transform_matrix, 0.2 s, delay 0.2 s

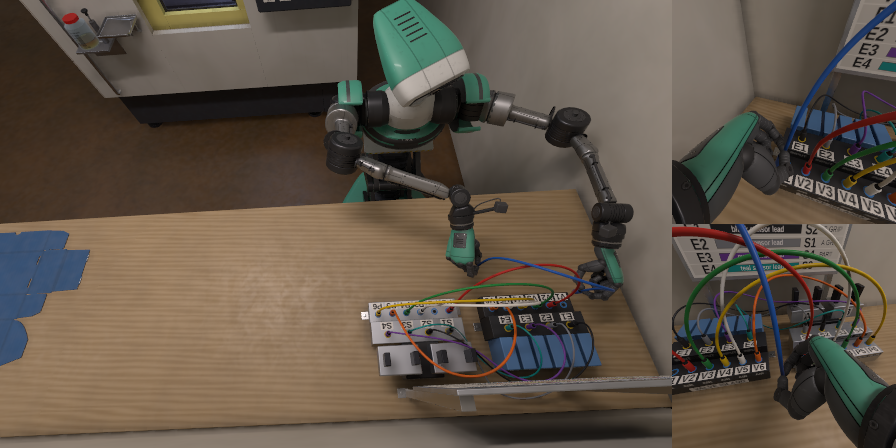R 651 127 127, 27 52 -81, 89 -45 1, 0, tips 19 37 107, 19 53 108, 6 45 62, -10 43 56, -22 41 51. L 730 385 125, 37 -51 -78, -82 -57 -2, 0, tips 18 -39 107, 19 -53 108, 7 -45 62, -10 -43 56, -22 -41 51. Base. Camera 930 -238 1003, -45 -3 -89, 3 100 -5
right matrix: 0.363 0.893 0.266 0.651 0.728 -0.450 0.517 0.127 0.582 0.006 -0.813 0.127; gripper: 0.000; thumb: 0.019 0.037 0.107; index: 0.019 0.053 0.108; middle: 0.006 0.045 0.062; ring: -0.010 0.043 0.056; little: -0.022 0.041 0.051
left matrix: 0.430 -0.823 0.370 0.730 -0.645 -0.567 -0.512 0.385 0.632 -0.018 -0.775 0.125; gripper: 0.000; thumb: 0.018 -0.039 0.107; index: 0.019 -0.053 0.108; middle: 0.007 -0.045 0.062; ring: -0.010 -0.043 0.056; little: -0.022 -0.041 0.051
base: 0.000 0.000 0.000

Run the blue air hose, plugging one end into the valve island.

right matrix: 0.441 0.819 0.367 0.669 0.627 -0.573 0.527 0.127 0.642 -0.002 -0.767 0.115; thumb: 0.019 0.049 0.101; index: 0.021 0.041 0.101; middle: 0.006 0.044 0.063; little: -0.022 0.042 0.050
left matrix: 0.507 -0.694 0.511 0.749 -0.494 -0.720 -0.487 0.385 0.706 -0.005 -0.708 0.113; thumb: 0.019 -0.050 0.100; index: 0.021 -0.041 0.101; little: -0.022 -0.042 0.050
